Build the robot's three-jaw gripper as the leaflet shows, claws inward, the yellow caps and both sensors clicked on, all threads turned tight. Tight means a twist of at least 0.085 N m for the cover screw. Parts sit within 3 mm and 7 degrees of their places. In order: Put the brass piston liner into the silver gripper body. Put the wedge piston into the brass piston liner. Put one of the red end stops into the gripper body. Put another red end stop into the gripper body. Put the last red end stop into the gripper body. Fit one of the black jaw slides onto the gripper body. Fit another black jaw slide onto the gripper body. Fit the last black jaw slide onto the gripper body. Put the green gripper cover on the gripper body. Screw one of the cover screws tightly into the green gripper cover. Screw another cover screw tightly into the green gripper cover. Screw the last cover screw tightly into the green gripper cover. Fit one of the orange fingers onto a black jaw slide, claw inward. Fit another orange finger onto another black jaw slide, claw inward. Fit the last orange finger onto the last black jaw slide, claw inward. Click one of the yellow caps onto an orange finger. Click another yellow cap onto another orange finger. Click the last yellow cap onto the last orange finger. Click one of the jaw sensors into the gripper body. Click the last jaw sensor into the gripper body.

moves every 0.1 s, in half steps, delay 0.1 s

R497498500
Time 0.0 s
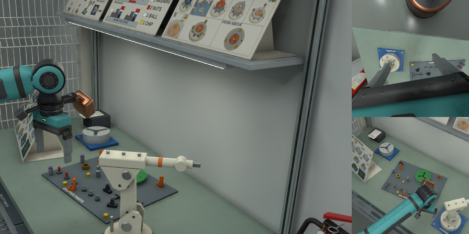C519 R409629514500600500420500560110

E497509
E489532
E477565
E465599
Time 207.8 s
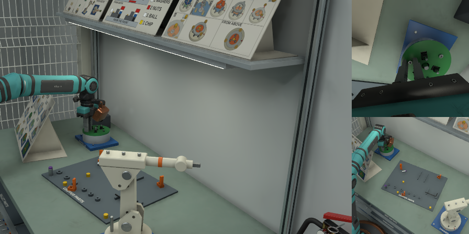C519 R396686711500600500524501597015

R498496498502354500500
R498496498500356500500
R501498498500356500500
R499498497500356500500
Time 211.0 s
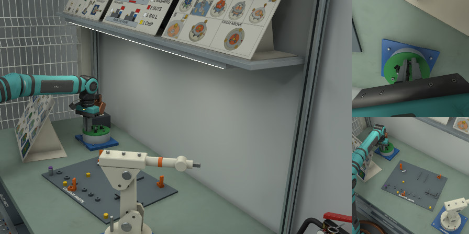C519 R396686711499600500425499567009

R500496500500644497500
R498496499501646498500
R498496499500646500500
R498496498500646500500
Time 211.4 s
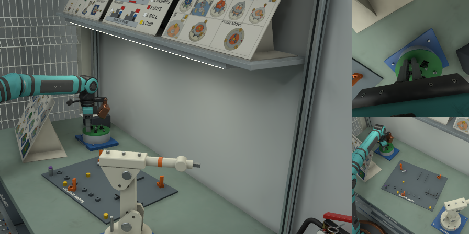C519 R396686711500600500499500600009

R498496498500646500500
R497496499500646500500
R499498498500644500500
R499498499499644501500
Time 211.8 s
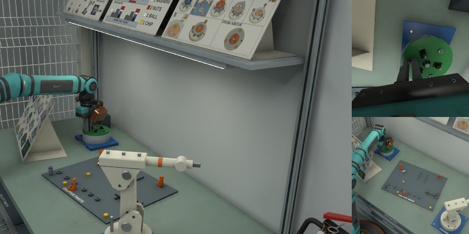C519 R396686711500600500574500568009

R498498499499644502500
R498498499500646500500
R498498500500638500500
R500498498500600500500
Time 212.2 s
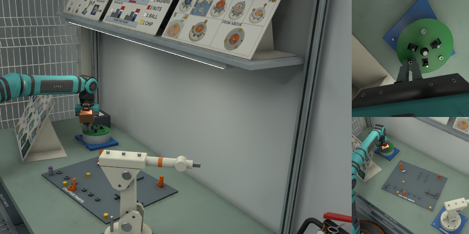C519 R396686711500600500600500491009

hold
hold
hold
R499498498500502500500
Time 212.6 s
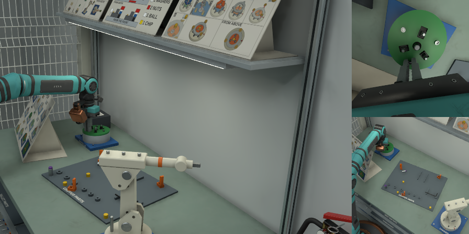C519 R396686711500600500591500460008

hold
hold
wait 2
R499498498500500500521
hold
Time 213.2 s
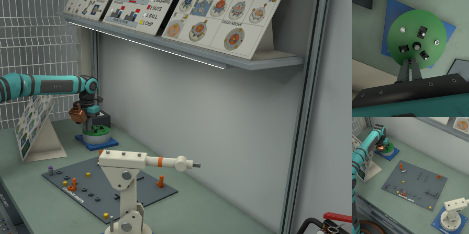C519 R396686711500600500591500459009

hold
hold
R499492498
R500472491
R503454477500498500500
